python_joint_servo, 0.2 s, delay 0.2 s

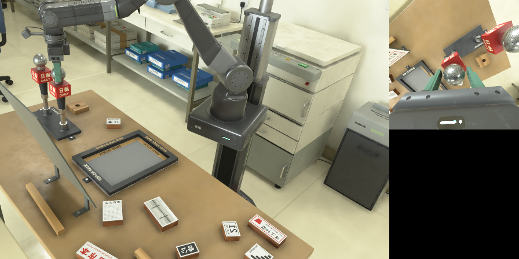R joints 45 51 49 0 80 -2, 473 -510 1049, 0 0 -100, -69 -73 0, 61. Torso joints 496. Base. Camera 1271 410 1609, -77 -35 -54, -48 87 12
arm.servo_j([0.790, 0.895, 0.847, 0.000, 1.397, -0.032])
arm.gripper.move(0.061)
torso.move(0.496)
base.move(0.000, 0.000, 0.000)

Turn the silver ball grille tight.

arm.servo_j([0.790, 0.898, 0.842, 0.001, 1.403, -0.969])
